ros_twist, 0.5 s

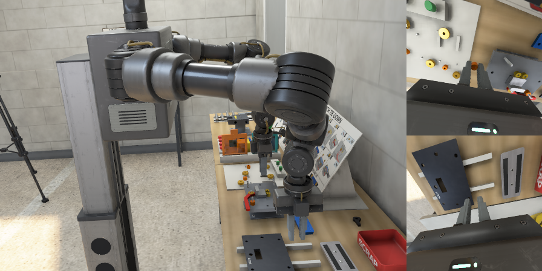R 440 -278 95, 0 0 -100, 100 1 0, 16. L 426 161 74, 0 0 -100, 0 -100 0, 15. Base. Camera 232 -1069 637, -1 95 -32, 100 -1 -6

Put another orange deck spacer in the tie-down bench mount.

right_twist: {linear: {x: 0.000, y: 0.000, z: 0.000}, angular: {x: 0.00, y: 0.00, z: 0.00}}
right_gripper: {position: 0.016}
left_twist: {linear: {x: 0.035, y: -0.233, z: 0.048}, angular: {x: 0.00, y: 0.00, z: 0.00}}
left_gripper: {position: 0.000}
cmd_vel: {linear: {x: 0.000, y: 0.000}, angular: {z: 0.000}}
